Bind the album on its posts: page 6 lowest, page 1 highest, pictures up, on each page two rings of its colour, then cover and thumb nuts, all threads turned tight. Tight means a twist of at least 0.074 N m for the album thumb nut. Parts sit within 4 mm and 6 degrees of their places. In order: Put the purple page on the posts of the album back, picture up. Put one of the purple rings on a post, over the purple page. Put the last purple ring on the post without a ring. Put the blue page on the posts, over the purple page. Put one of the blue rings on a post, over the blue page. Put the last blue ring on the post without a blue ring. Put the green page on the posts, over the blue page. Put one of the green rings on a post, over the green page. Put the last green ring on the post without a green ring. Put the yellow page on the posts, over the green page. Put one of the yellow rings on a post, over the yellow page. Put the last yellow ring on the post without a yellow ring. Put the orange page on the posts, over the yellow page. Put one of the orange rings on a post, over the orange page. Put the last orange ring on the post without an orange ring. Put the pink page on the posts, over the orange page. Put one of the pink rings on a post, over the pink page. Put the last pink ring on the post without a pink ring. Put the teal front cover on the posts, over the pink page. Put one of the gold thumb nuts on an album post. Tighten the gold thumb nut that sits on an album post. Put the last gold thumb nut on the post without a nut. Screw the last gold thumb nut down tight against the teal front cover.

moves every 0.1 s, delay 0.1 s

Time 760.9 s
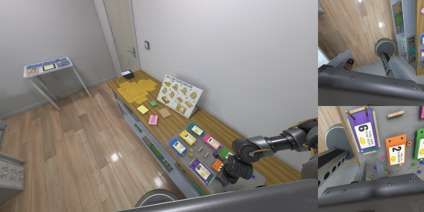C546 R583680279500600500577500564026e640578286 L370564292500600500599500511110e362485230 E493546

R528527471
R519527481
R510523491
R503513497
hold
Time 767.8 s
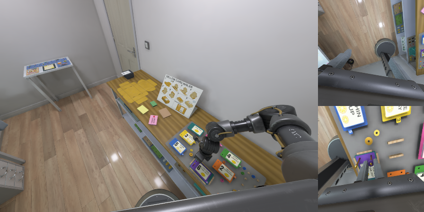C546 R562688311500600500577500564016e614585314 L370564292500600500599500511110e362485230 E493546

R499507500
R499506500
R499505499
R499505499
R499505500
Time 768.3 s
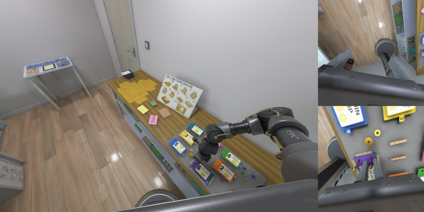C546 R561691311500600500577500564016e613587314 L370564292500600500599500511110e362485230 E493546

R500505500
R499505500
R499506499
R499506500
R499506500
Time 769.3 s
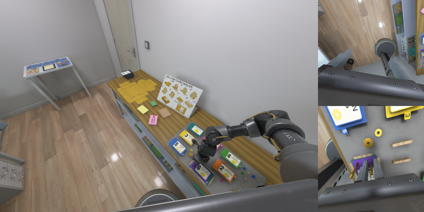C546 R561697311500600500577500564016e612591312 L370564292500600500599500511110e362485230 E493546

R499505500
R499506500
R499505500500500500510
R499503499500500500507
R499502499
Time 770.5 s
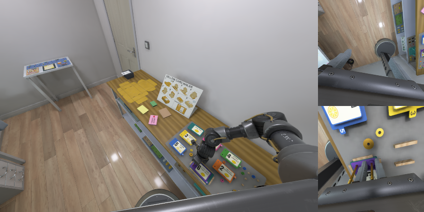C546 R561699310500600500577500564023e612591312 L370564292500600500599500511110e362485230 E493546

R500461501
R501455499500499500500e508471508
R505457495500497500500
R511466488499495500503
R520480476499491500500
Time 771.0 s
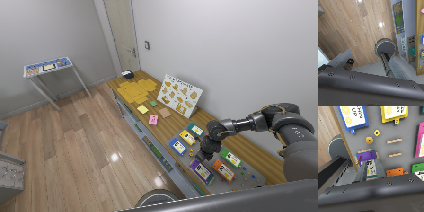C546 R563679309500600501575500566023e618579314 L370564292500600500599500511110e363485230 E493546

R528493465499487500500
R534503459500484500500
R535509459500482500500
R534513458500481500500
R534514457500480500500
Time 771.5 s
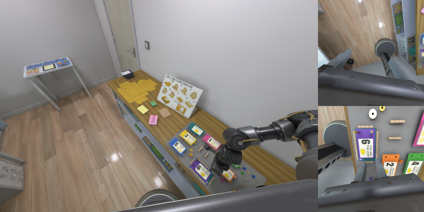C546 R578678291500600500555500584026e635579295 L370564292500600500599500511110e362485230 E493546

R533514459500480500500
R533515460500481500500
R532518462500483500500e520491460
R529520466500486500500e513494470
R520521477500490501500e506500483
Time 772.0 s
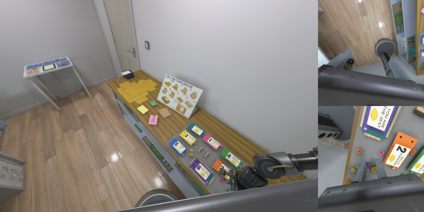C546 R595687269501600500525500597026e646575273 L370564292500600500599500511110e362485230 E493546

R511519486500494501500
R504512495501497500500
hold
hold
hold
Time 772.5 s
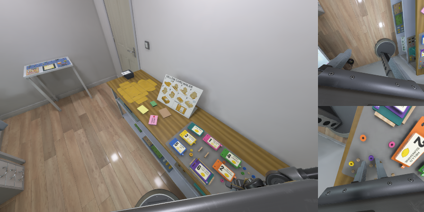C546 R599693264500600500518500598026e647577271 L370564292500600500599500511110e362485230 E493546

R500505500
R500511500
R499515501
R500515501
R500513500
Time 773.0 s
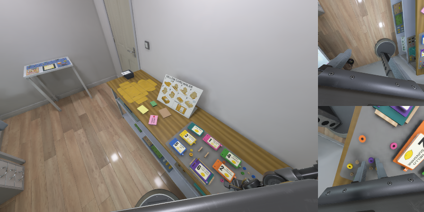C546 R599699264500600500517500598026e645582272 L370564292500600500599500511110e362485230 E493546

R500509500
hold
hold
R500500499
R500500500500500500486
R500500500
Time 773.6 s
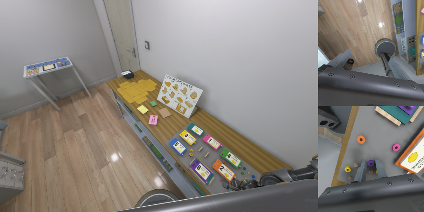C546 R599701264500600500518500598026e644583273 L370564292500600500599500511110e362485230 E493546

R500500500
hold
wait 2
R500500500499500500497
hold
R500500500500500500497
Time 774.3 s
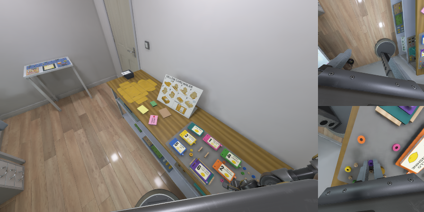C546 R599701264500600500518500598014e644583273 L370564292500600500599500511110e362485230 E493546

R500500500
hold
R499494501500501500500
R496484503500502500500
R487477511500505500500
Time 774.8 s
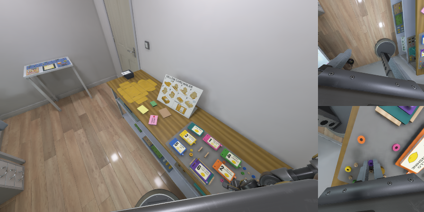C546 R599699264500600500518500598014e645581273 L370564292500600500599500511110e362485230 E493546

R475474521500510500500
R465475529500514500500
R460478534500517500500e478508543
R458482536500519500500e468510554
R458483537499521500500
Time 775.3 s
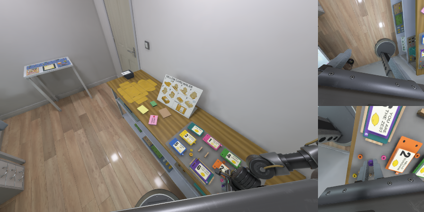C546 R583687278499600500540500592014e637583289 L370564292500600500599500511110e362485230 E493546

R458484536499521499500
R458485536500521499500
R459488535500519499500
R459491534500517500500
R466498528500513500500
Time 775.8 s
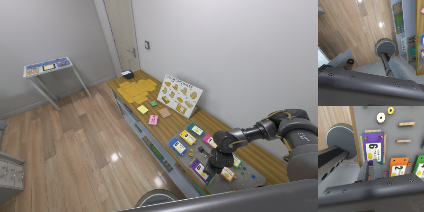C546 R561679297500600500569500572014e614584315 L370564292500600500599500511110e362485230 E493546

R478507519500508500500
R489510509500504500500
R497506502500502500500
R500502500
hold
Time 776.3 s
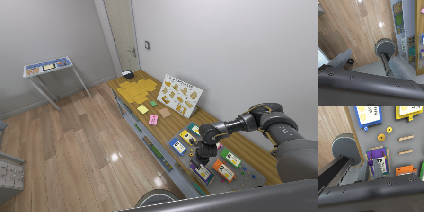C546 R553682304500600500577500564014e607586319 L370564292500600500599500511110e362485230 E493546

hold
hold
R500502500
R500504500
R500505500
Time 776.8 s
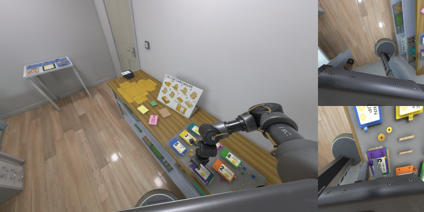C546 R553682304500600500577500564014e607586318 L370564292500600500599500511110e363485230 E493546

R500504500
R500503500
R500504500
R500505500
R500505500
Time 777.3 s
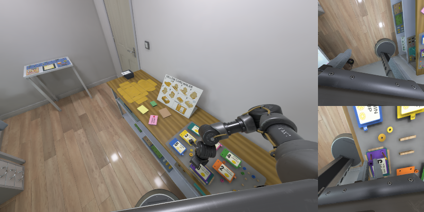C546 R553685304500600500577500564014e607588318 L370564292500600500599500511110e362485230 E493546

R500505500
R500505500
R500505500
R500506500
R500509500e498503500
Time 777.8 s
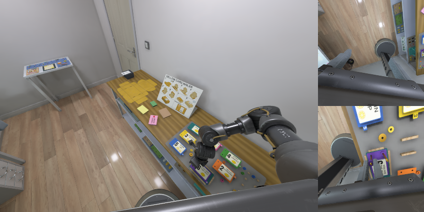C546 R553686304500600500577500564014e607589318 L370564292500600500599500511110e362485230 E493546

R500500500
hold
hold
hold
hold
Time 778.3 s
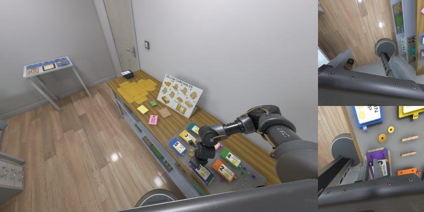C546 R553686304500600500577500564014e607588318 L370564292500600500599500511110e362485230 E493546

hold
hold
R501503500
R501505500
R500505500
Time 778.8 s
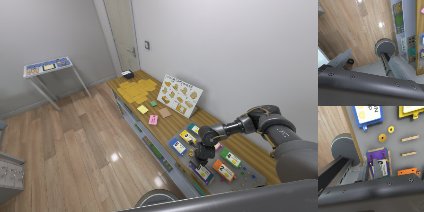C546 R553687304500600500577500564014e607589317 L370564292500600500599500511110e362485230 E493546

R499505500
R500506500
R500506500
R500506500
R500505500
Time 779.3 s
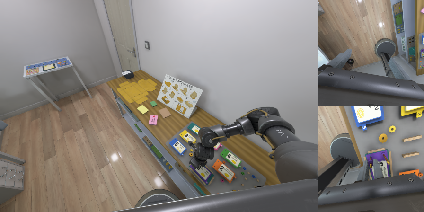C546 R553690304500600500577500564014e606591317 L370564292500600500599500511110e362485230 E493546

R500505500
R500505500
R500506499
R500506499
R500505500
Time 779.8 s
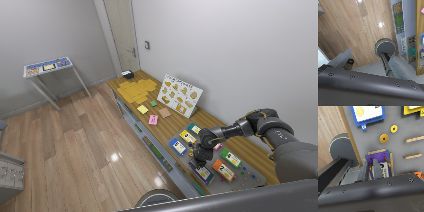C546 R553693304500600500577500564014e606593316 L370564292500600500599500511110e362485230 E493546

R500505500
R500505500
R500506500
R500506500
R500506500
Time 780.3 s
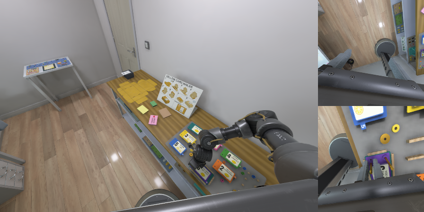C546 R553696304500600500577500564014e606594315 L370564292500600500599500511110e362485230 E493546

R500505500
R500505500
R500505500
R500505500500500500507
hold
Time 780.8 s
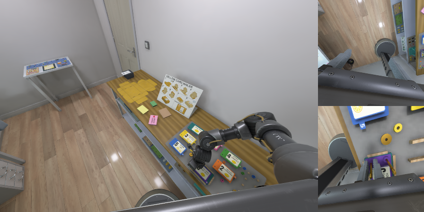C546 R553699304500600500577500564014e606596314 L370564292500600500599500511110e362485230 E493546

R500501500
hold
hold
hold
R501488499
R501475499
